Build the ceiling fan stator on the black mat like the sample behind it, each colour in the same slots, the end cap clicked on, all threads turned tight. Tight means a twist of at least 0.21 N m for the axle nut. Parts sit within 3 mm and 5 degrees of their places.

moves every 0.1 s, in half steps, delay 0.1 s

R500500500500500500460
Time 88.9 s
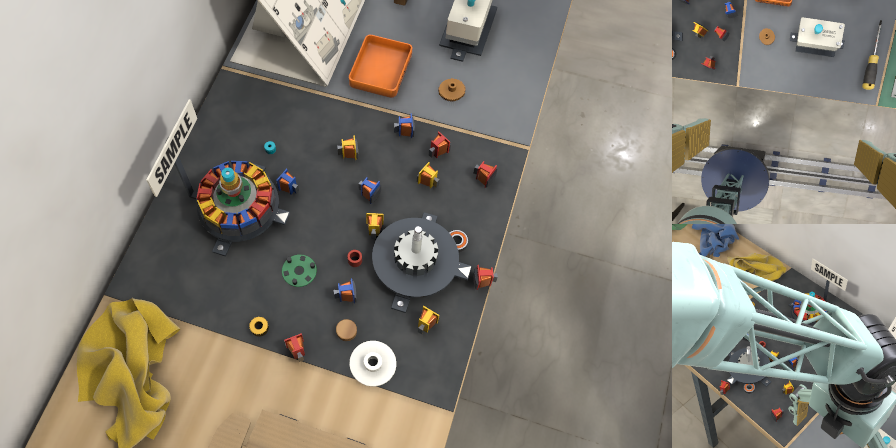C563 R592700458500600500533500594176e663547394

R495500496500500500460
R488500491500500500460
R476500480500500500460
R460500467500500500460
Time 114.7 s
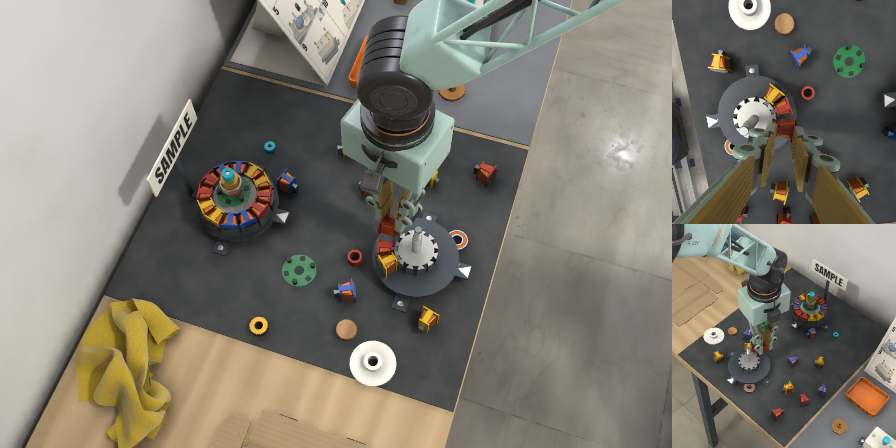C563 R509757382500600500417500557021e593591366

R500526500
R500524500
R500522500
R500518500
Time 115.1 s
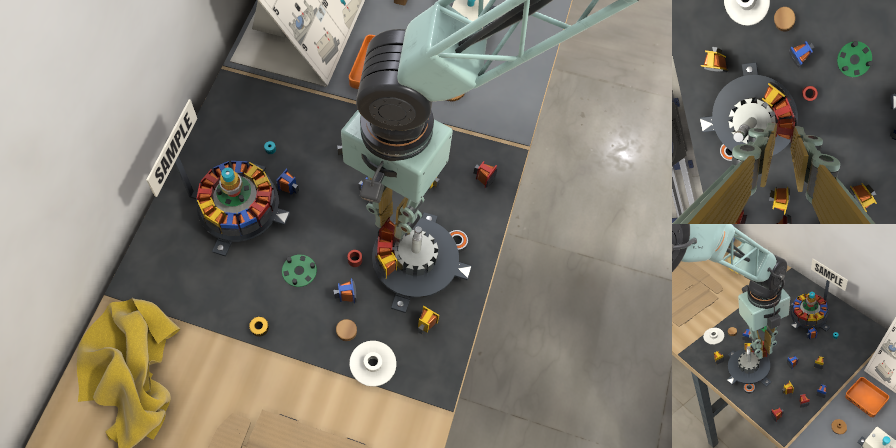C563 R509762382500600500418500557021e591594367

R500512500
R500508500499500502500
hold
R500502500
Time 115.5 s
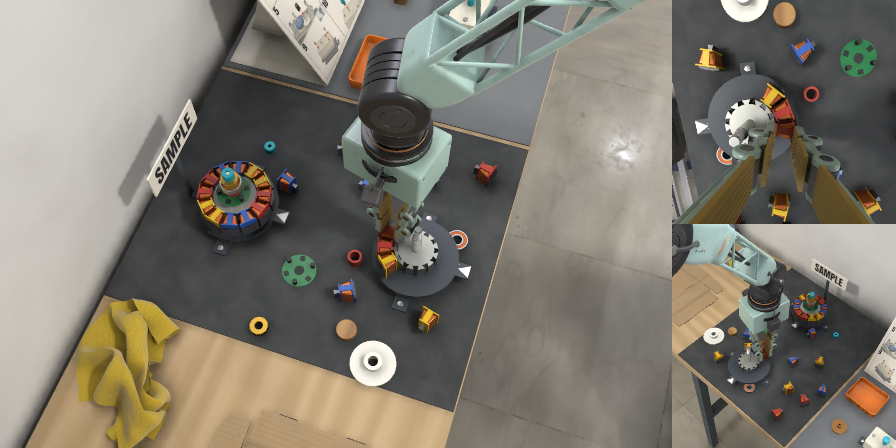C563 R509766382500600500418500557021e590596367

hold
hold
R500502500500500500510
R500502500500500500508
hold
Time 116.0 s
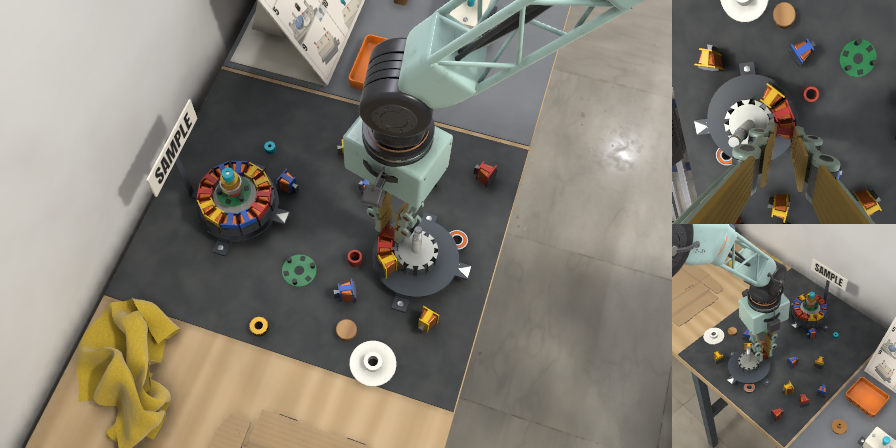C563 R509766382500600500417500557021e590596367

hold
hold
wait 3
R500490500
R500478500
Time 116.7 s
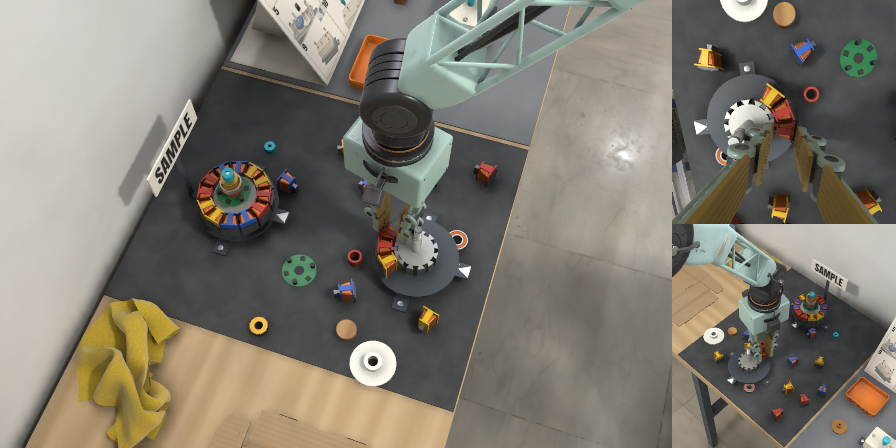C563 R509766382500600500418500557029e590596367

R500462500
R500454500
R499462502
R494478504
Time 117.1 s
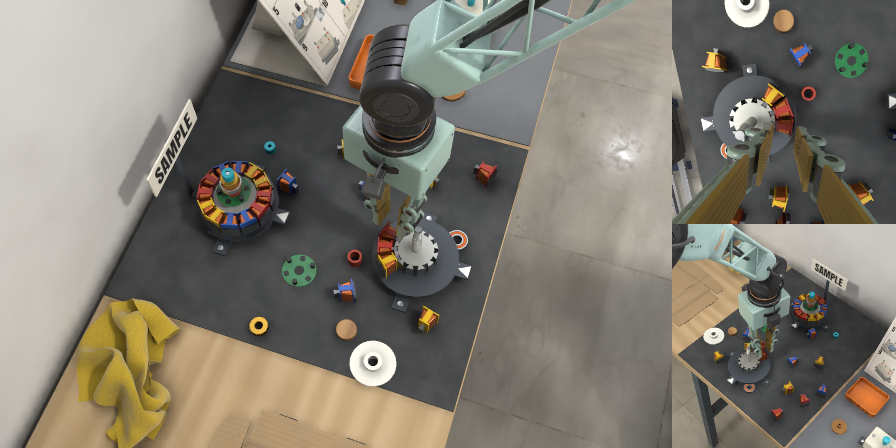C563 R509759382499600500418500557030e593592367

R477494514
R459500527501502498500
R437502544
R417502557500502500500
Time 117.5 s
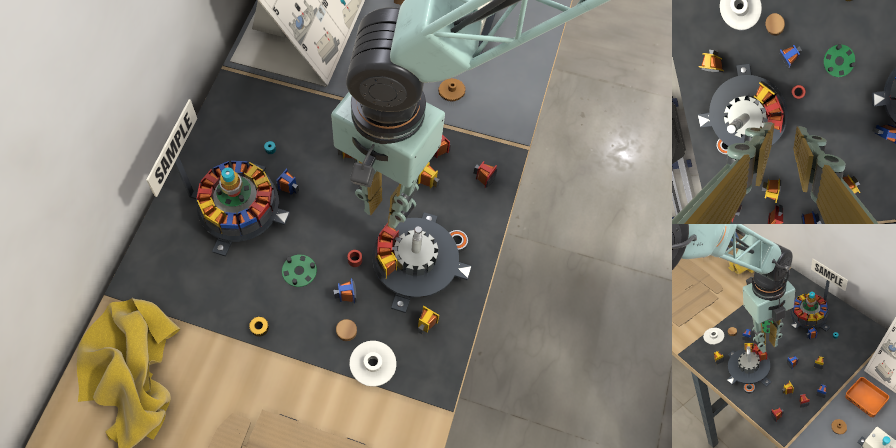C563 R506756384500600500418500557030e592593368

R407502566
R402502568499504502500
R402502567
R408504562502502505500
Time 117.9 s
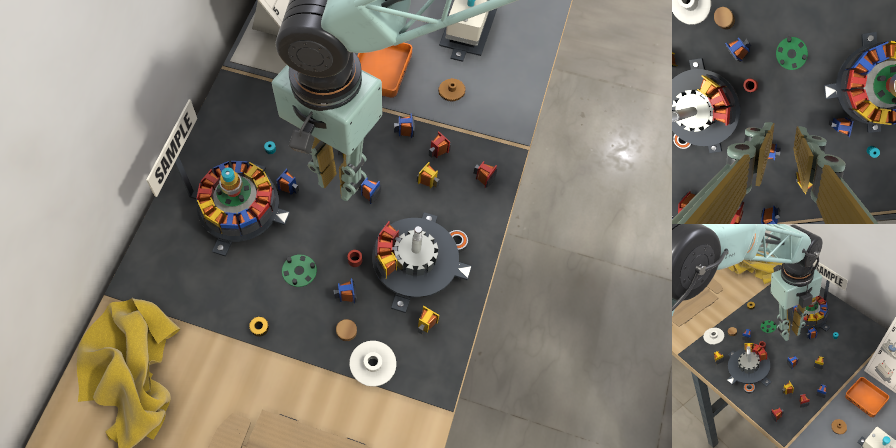C563 R486755398502600499419502558030e582610376

R426508550502502505500
R445516536
R468532522
R487542510
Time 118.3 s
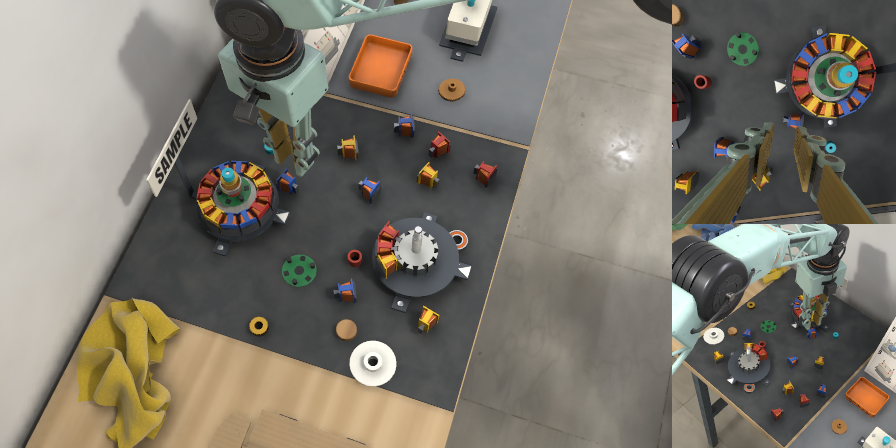C563 R470757409502600499420503559030e574629382

R497542503
R499528502
R500514500
hold
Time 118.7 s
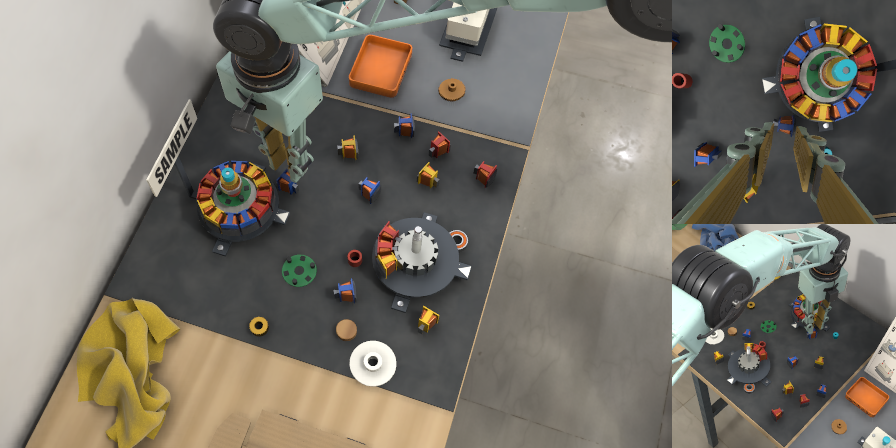C563 R468765410501600499420501559030e572634383

hold
hold
R500508500502502501507
R499516502
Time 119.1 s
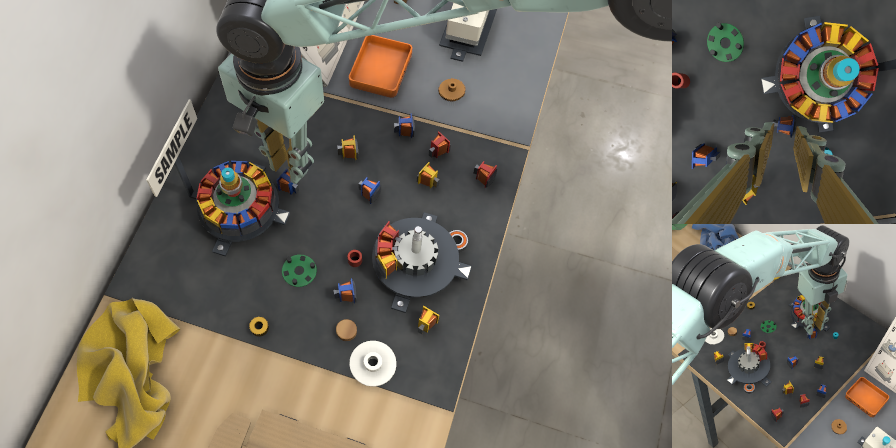C563 R468765410500600500420500560030e572634382

R499522502500500500500
R499524502
R500518500
R500510500
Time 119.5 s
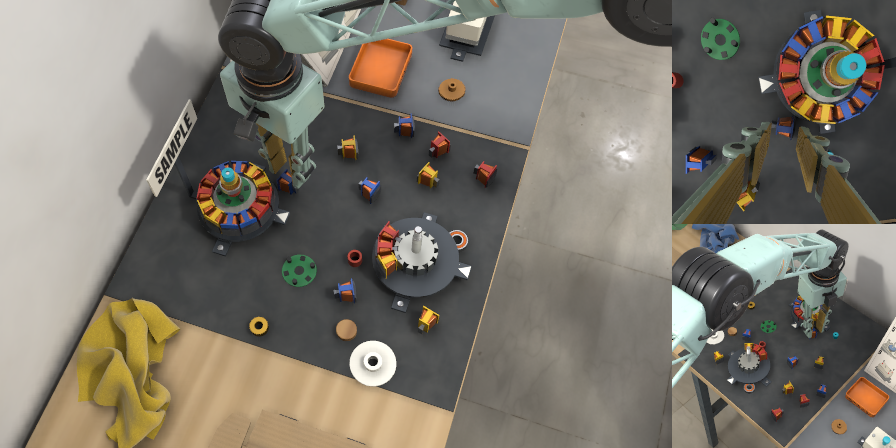C563 R468769410500600500420500560037e571636383

R500502500
hold
hold
R500500500
R500500500500500500476
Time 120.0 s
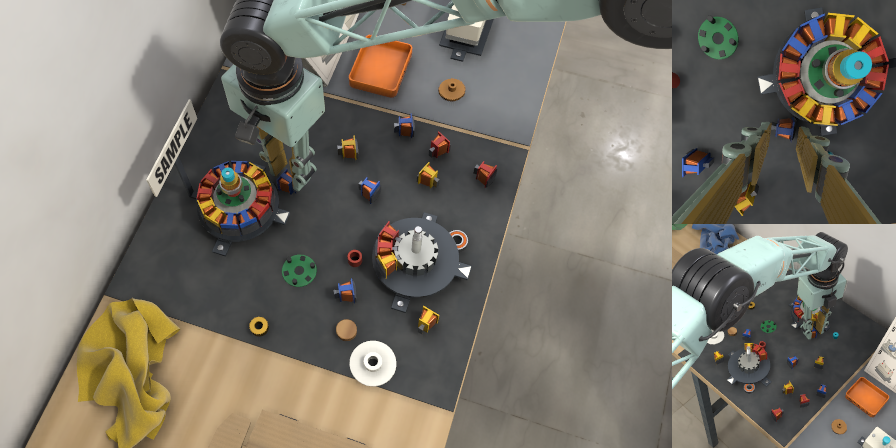C563 R468771410500600500420500560037e571637383

hold
R500500500
hold
hold
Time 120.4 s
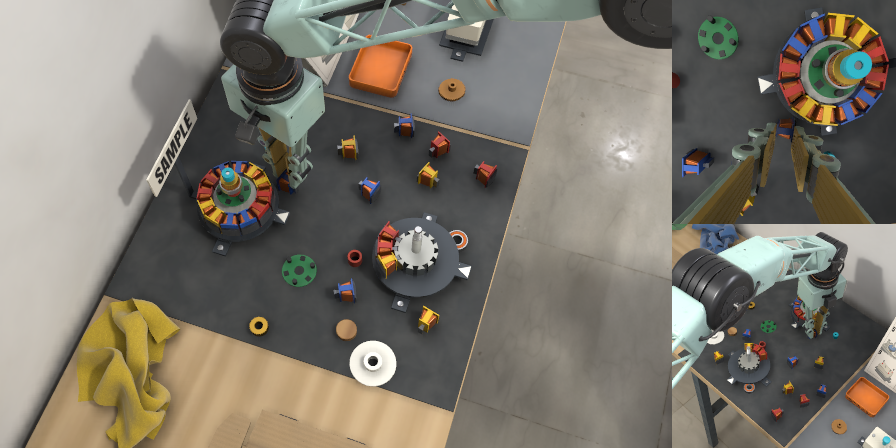C563 R468771410500600500420500560022e571637383

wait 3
R500492500
R500478500
R500456500
R500440500
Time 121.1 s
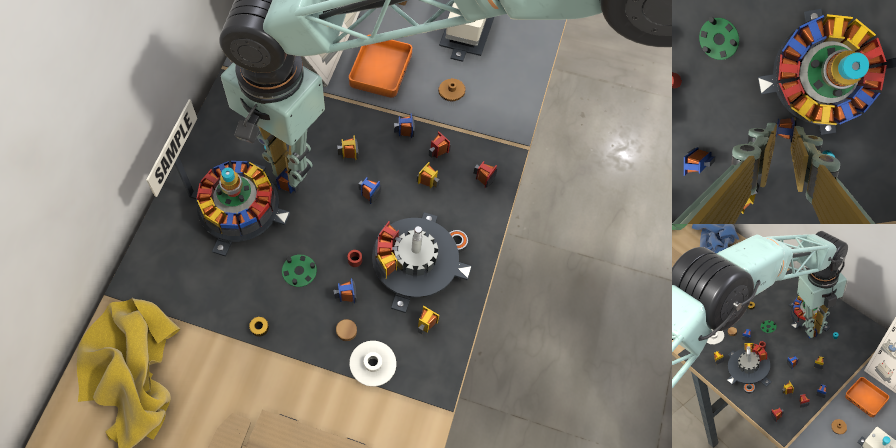C563 R468769410500600500420500560021e572635383

R500436500
R500442500
R501464498
R503482497
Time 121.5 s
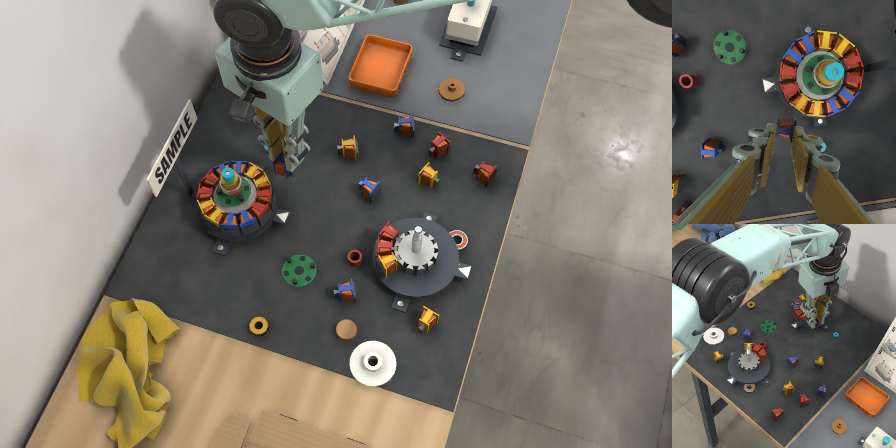C563 R468756410499600500420499560021e574628382

R517492490500506500500
R535496482500512500500
R560498468500518500500
R579498458498522499500
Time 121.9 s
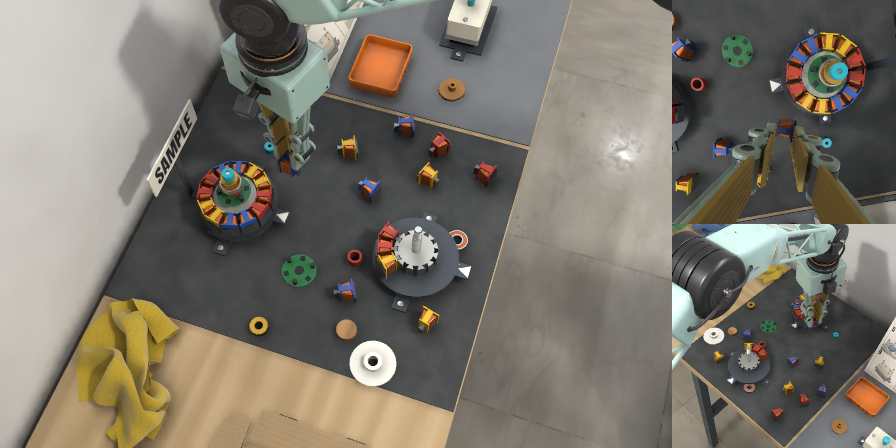C563 R472754408499600500423499564021e577622381

R596496448499526497500
R601494446500528496500
R603498442498530495500
R602498444498530495500
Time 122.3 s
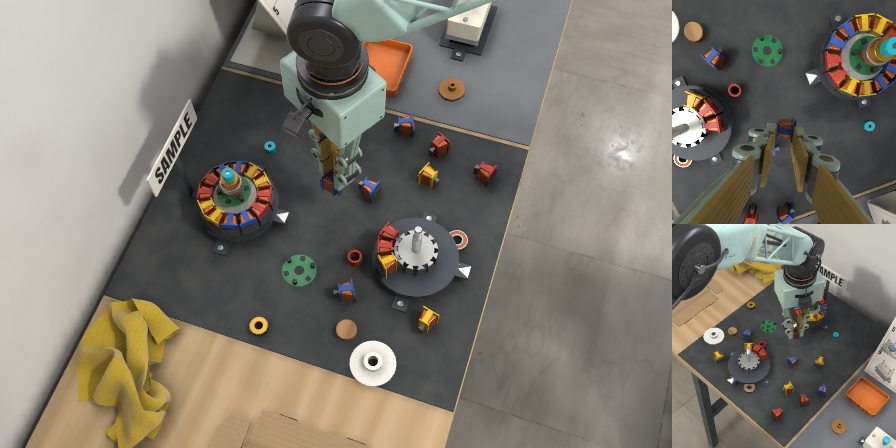C563 R491754398497600501436498577021e587602375

R593500451498528495500
R576500459497522492500
R552502473497514492500
R531504482499510493500
